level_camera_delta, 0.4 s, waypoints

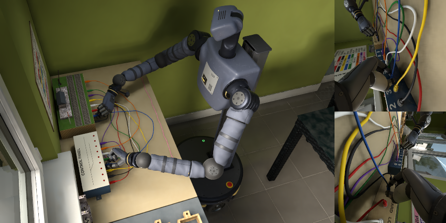R -313 1370 1141, -77 57 -30, 32 -7 -95, 0, tips 14 36 124, 18 57 126, 6 44 68, -10 40 61, -21 39 55. L -219 1370 829, -77 58 -26, 31 -1 -95, 0, tips 15 -38 123, 17 -57 125, 7 -45 63, -10 -43 56, -22 -42 51. Base. Camera 1413, 4 76 65, 100 -5 0

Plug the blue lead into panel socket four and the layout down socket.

R495498500500500500500t504515495i500482493m500500495r500501496l500501497 L493500495500499501500t505466482i506534480m500500500r500500500l501501501 B500500500
